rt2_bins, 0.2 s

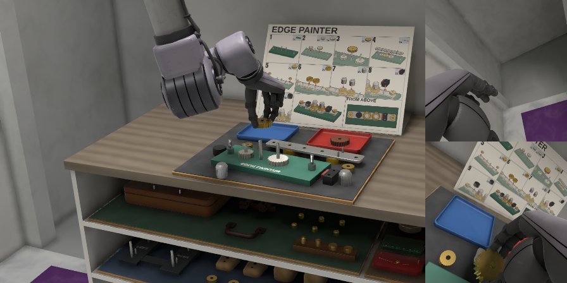R 428 -406 107, 0 0 -100, 83 -55 0, 40, tips 15 19 124, 23 74 125, 5 74 125, -12 42 56, -28 39 51. L 592 425 230, 0 0 -100, -100 0 0, 96, tips 15 12 123, 26 -105 124, 5 -106 125, -16 -106 122, -40 -102 103. Base. Camera -985 -478 599, 92 13 -36, 11 -99 -7

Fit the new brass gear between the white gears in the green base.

0 100 130 128 127 127 124 190 128 128 128 128 128 128 128 128 128 128 128 128 128 128 128 128 128 128 128 128 128 0 128 128 128 128 128 128 128 128 128 128 128 128 128 128 128 128 128 128
